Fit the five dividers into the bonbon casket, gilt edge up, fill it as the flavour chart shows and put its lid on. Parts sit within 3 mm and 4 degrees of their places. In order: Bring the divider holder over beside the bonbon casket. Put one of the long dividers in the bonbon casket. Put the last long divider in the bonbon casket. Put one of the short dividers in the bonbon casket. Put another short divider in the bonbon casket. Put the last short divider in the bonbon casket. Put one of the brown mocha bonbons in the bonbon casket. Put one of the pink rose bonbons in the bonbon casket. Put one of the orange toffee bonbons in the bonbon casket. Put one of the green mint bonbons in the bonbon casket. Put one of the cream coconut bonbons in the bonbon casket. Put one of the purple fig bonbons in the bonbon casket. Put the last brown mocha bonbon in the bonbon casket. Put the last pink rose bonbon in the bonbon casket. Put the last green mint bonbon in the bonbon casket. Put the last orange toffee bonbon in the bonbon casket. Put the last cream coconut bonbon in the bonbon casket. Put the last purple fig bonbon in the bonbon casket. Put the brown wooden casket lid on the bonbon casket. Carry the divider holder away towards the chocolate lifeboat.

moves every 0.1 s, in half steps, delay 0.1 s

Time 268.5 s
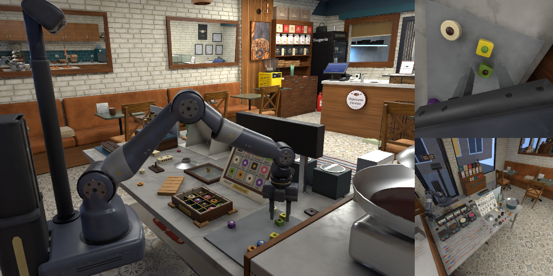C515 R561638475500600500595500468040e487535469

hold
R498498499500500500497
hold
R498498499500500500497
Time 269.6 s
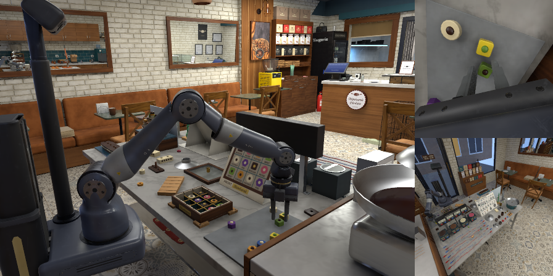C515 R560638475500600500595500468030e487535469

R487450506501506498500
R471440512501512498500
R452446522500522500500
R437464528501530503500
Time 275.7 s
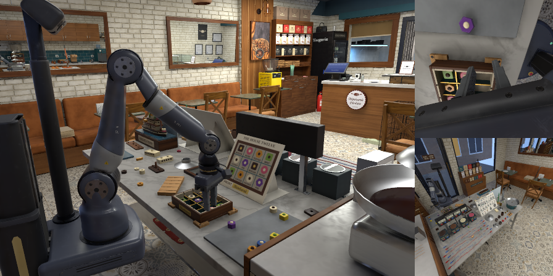C515 R504626477500600500444500417033e444506469

R562500411498530499500
R563500409498532499500
R563500409500530500500
R559502412500530500500
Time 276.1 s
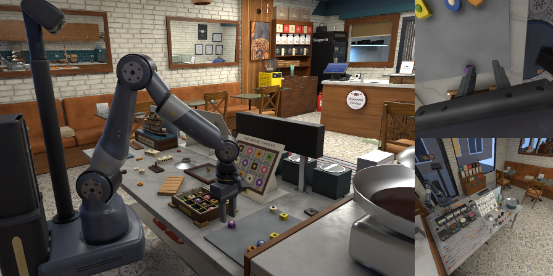C515 R517626457499600500427500432033e454509462

R559504414498530499500
R552508426498528499500
R542512439498524499500
R526516463499516497500
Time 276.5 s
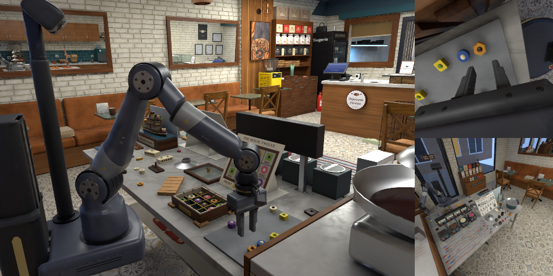C515 R529628440499600500414499449033e464515454

R512518481499508497500
R503512493
R501506498500500500500
hold
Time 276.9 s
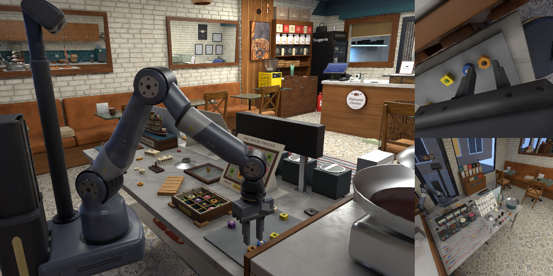C515 R532631436500600500411500454033e468518451

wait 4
R497498501
hold
hold
hold
R499512502
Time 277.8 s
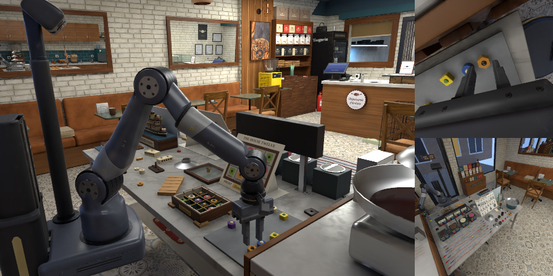C515 R532631436500600500411500454033e468518451

R499524502500498500500
R500530500
R498526499
R498516499
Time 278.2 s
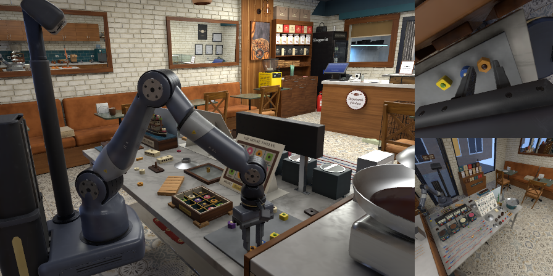C515 R532636436500600500412500453033e470520451

R498506499
hold
hold
R500504500500500500497
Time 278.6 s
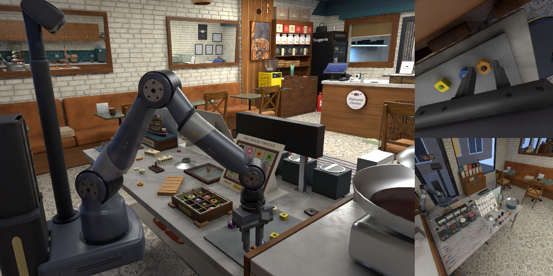C515 R532637436500600500412500453033e471520450

hold
R498504499499500502497
hold
R498504499497500501497
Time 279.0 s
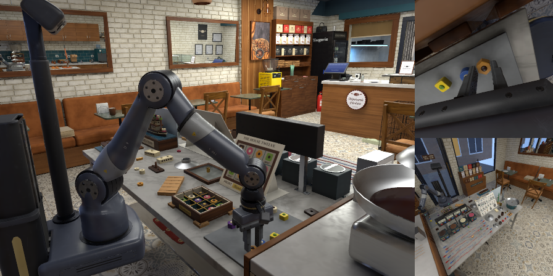C515 R532637436500600501412500453027e471520450

hold
hold
hold
R497488501
R497472503
